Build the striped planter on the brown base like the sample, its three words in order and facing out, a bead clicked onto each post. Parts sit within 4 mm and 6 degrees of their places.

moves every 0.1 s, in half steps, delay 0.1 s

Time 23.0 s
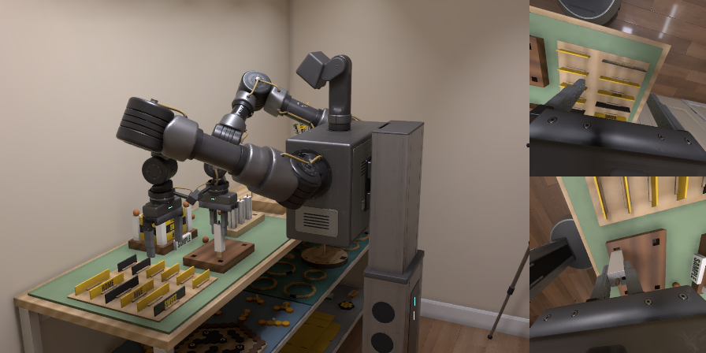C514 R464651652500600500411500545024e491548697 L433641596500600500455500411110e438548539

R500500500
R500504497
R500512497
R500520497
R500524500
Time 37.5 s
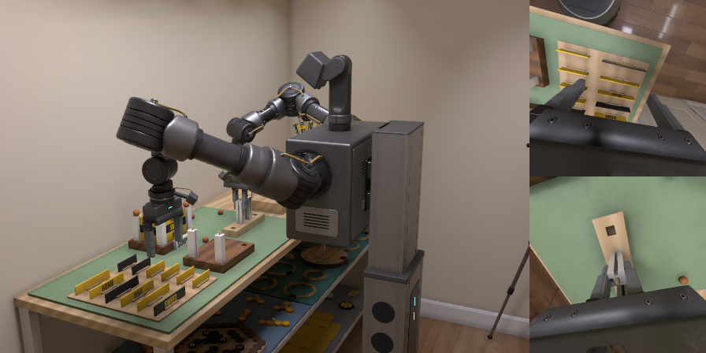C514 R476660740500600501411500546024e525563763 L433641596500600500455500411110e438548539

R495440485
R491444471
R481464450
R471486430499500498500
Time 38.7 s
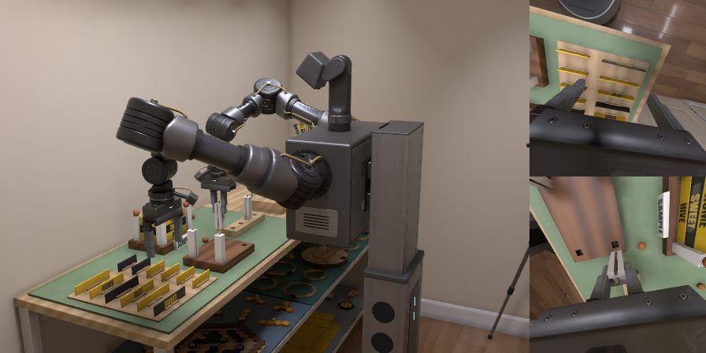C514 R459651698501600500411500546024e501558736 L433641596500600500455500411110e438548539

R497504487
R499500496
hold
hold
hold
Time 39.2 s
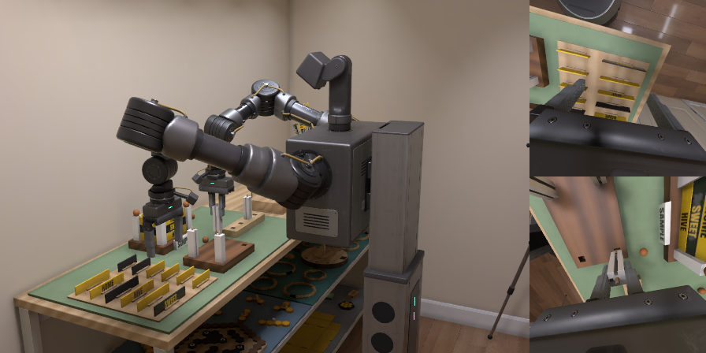C514 R459651696500600500411500546024e500558735 L433641596500600500455500411110e438548539

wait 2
R501502502
R501506502
R500512500
R500518500
R500524500
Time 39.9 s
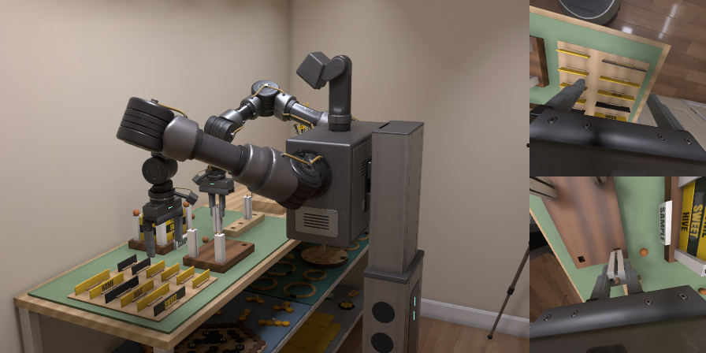C514 R459653696500600500411500546024e500560735 L433641596500600500455500411110e438549539

R500526500
R500528500
R500526500
R500518500
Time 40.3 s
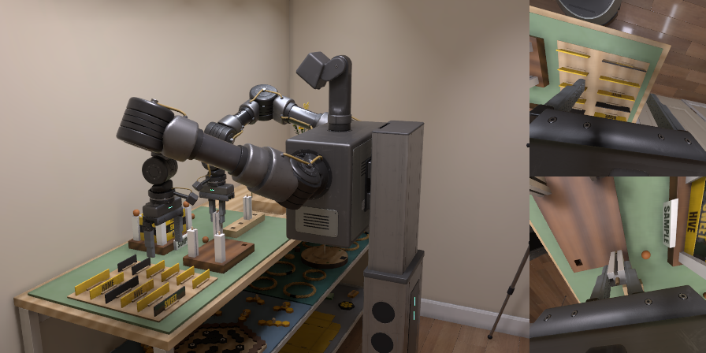C514 R459658696500600500411500546024e499563735 L433641596500600500455500411110e438549539

hold
hold
R500502500500500500514
hold
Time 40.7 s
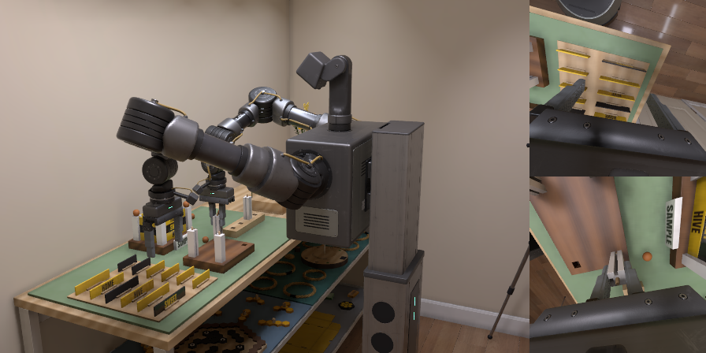C514 R459660696500600500411500546024e498564735 L433641596500600500455500411110e438548539

hold
hold
R501494502
R501474502
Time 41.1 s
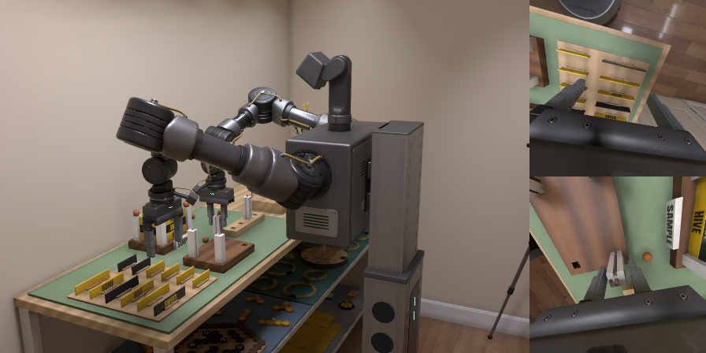C514 R459660696500600500411500546038e498565735 L433641596500600500455500411110e438549539

R501450502
R504430507
R510422521e532440509
R518444542
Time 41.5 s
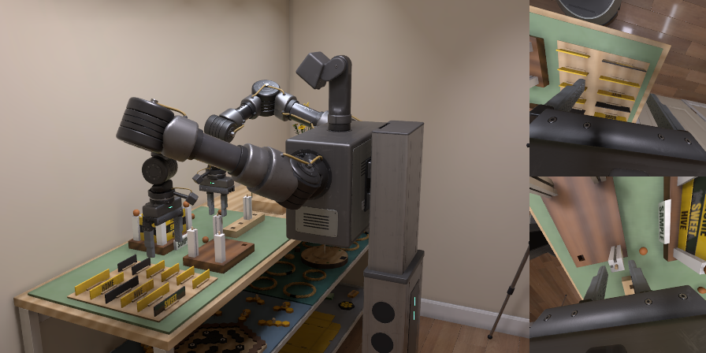C514 R459647698500600500411500546038e503555736 L433641596500600500455500411110e438548539

R527476561
R536496588
R542502607
R549500621
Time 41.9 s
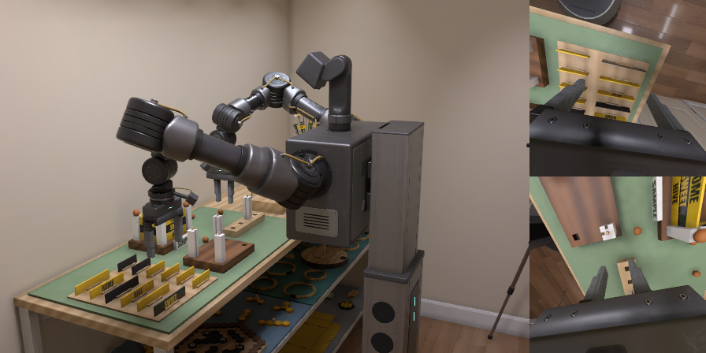C514 R465644712500600500411500546038e510552744 L433641596500600500455500411110e438549539

R552500624
R551502620
R548506614e574504552
R540510595
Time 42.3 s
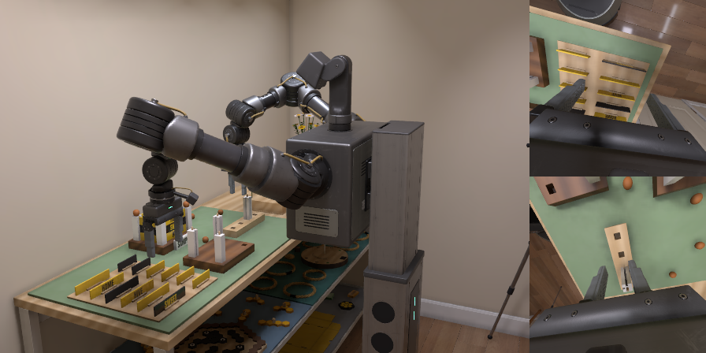C514 R477645740500600499411500546038e530554762 L433641596500600500455500411110e438549539

R529512573
R519512550
R512508529
R506504513
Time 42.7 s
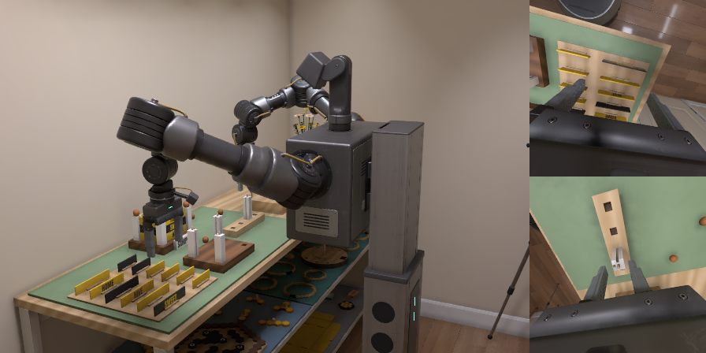C514 R482647752500600500411500545038e537556767 L433641596500600500455500411110e438549539

hold
hold
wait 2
R500520500500502500500
R502542499500504500500
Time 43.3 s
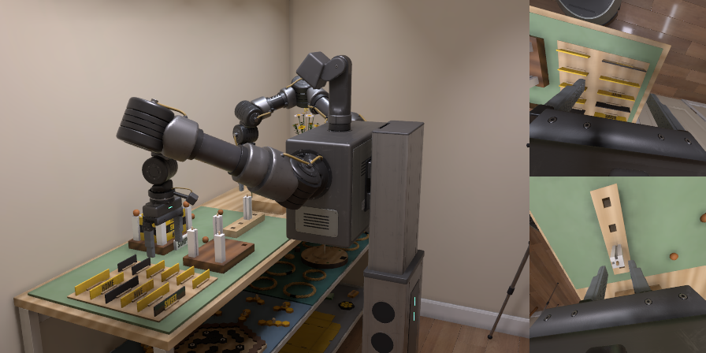C514 R482647752500600500411500546038e537557767 L433641596500600500455500411110e438548539

R502556499
R500554500
R500542500
R500526500
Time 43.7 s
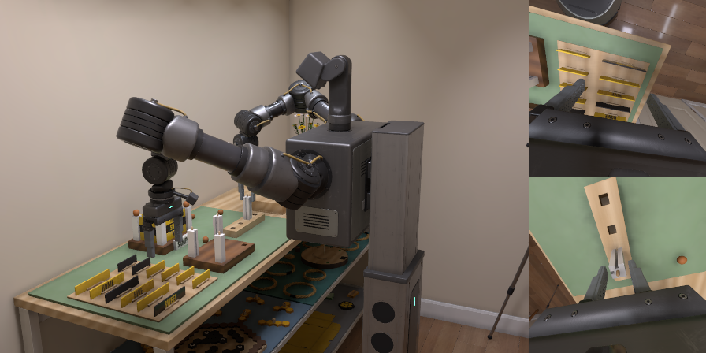C514 R482658752501600500412501547038e535564769 L433641596500600500455500411110e438548539

R500510500
hold
hold
R500500500500500500462
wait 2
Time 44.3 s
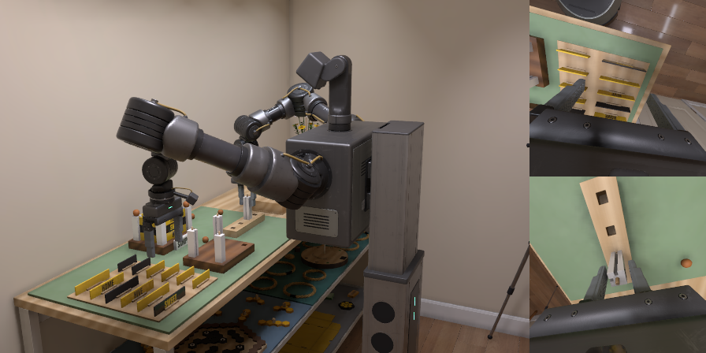C514 R482661752500600500412500547038e535564769 L433641596500600500455500411110e438549539

hold
hold
hold
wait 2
R502478499
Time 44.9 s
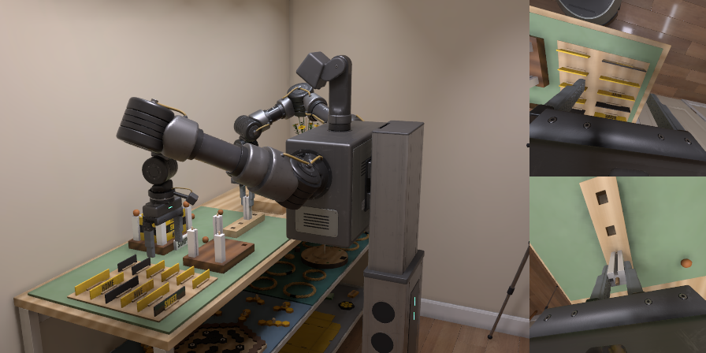C514 R482661752500600500412500547024e535564769 L433641596500600500455500411110e438549539

R502456499
R501442492500506500500
R500442482500512500500e506462489
R500462463500524500500e494472487
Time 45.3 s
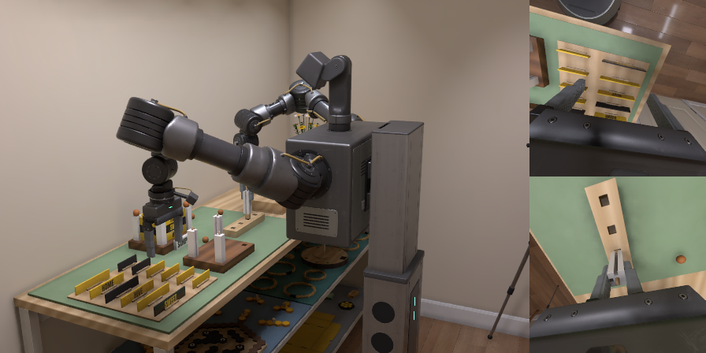C514 R482652751500600500413500550024e537558768 L433641596500600500455500411110e438548539

R498486443500536500500e483488486
R497500420500552500500
R497500402500564500500
R500500384500576500500
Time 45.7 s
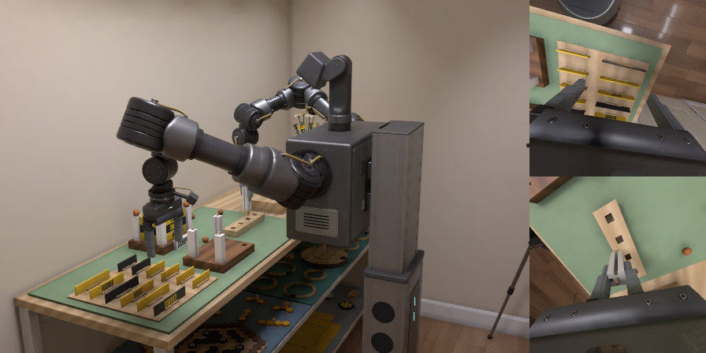C514 R482648738500600500432500573024e531557764 L433641596500600500455500411110e438549539

R499500374500584500500
R498500367500588500500e426494442
R498500369498586501500e426490432
R499502377498582501500
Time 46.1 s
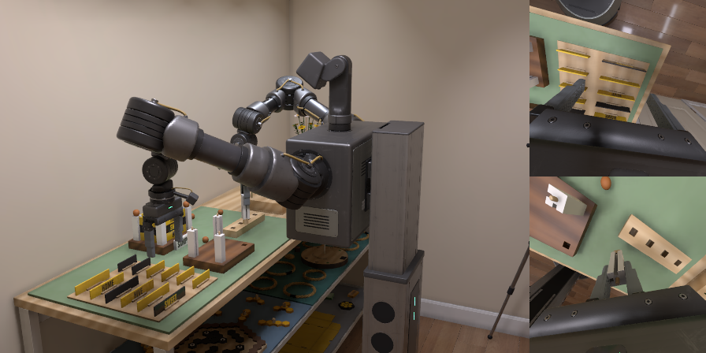C514 R481649711500600501485499599024e516556752 L433641596500600500455500411110e438548539

R501506391499574498500
R501510409499562498500
R498512430500548500500
R499512453498534501500
